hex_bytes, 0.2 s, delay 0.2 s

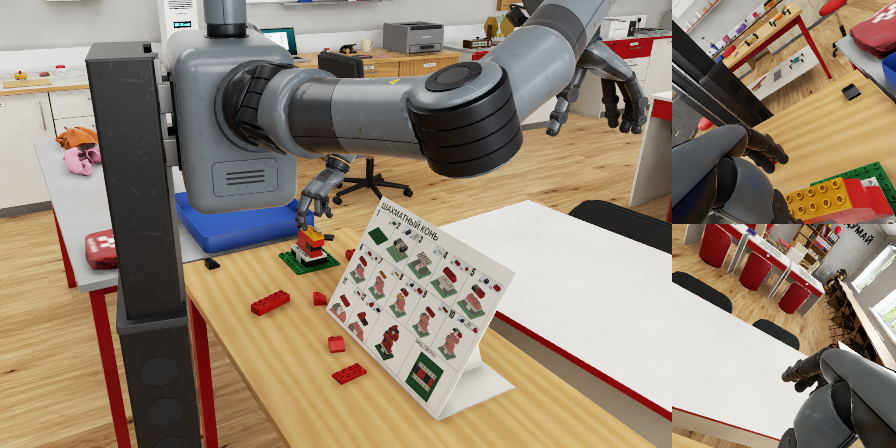R 382 227 888, 1 100 0, 95 -1 30, 96, tips 17 -13 122, 29 106 123, 6 107 125, -18 107 121. L -49 621 1438, 0 100 0, 69 0 72, 84, tips 17 3 123, 28 -97 125, 6 -98 125, -13 -40 66. Base. Camera 760, 0 40 91, 100 0 0

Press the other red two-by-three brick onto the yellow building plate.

8008008008008008000008008008008008008008008008008008008006F19AA8367FD80051F54B7F77D97FB8048007FF80080F7FE800800800800800800
